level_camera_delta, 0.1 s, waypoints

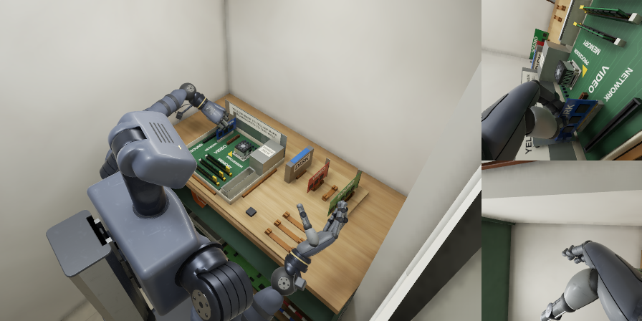R 204 747 543, -2 -69 73, 100 5 8, 96, tips 15 -12 123, 21 106 124, 4 106 125, -13 107 122, -28 104 102. L -89 998 1167, 44 85 29, -65 8 76, 0, tips 13 -43 123, 23 -53 124, 6 -52 125, -11 -43 56, -22 -42 51. Base. Camera 1088, -1 72 69, 100 2 0

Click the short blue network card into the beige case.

R501500505499500499500i500500500r500500500 L500504500499501503500t499501500i500499500m500499500r500500500l500500500 B500500500
